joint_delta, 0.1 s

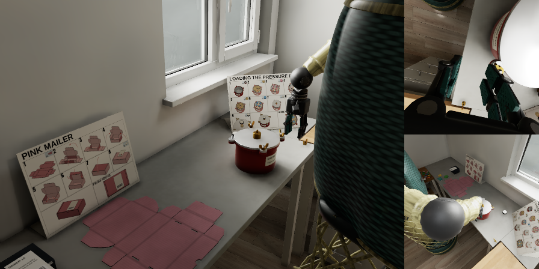R joints 116 49 28 120 -95 -46 -45, 586 -308 168, 0 0 -100, 94 33 0, 46. Torso joints 838. Base. Camera -343 756 810, 76 -49 -44, -54 -84 0

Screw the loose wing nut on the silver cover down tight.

R486470518525473496539500 B500500500
